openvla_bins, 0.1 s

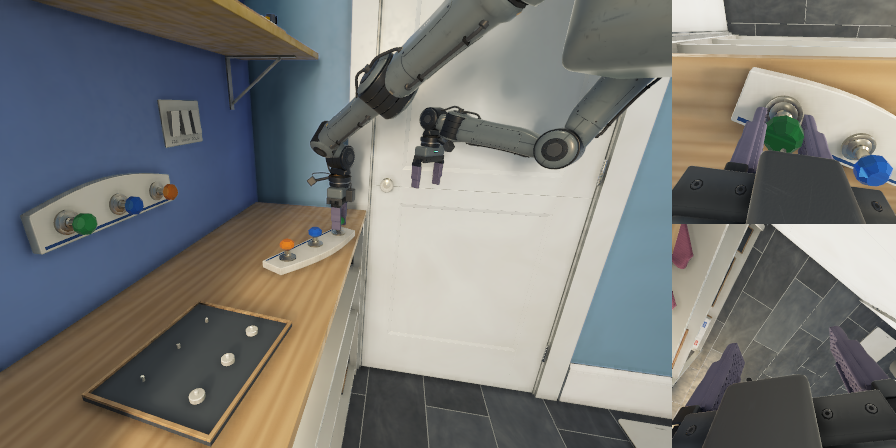R 310 -143 1095, -2 94 35, 83 -18 53, 94. L 9 -2 1005, -2 94 35, -35 32 -88, 37. Base. Camera 405, 2 -94 -35

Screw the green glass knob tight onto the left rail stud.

128 128 128 128 128 128 255 128 128 128 128 128 128 135 128 128 128
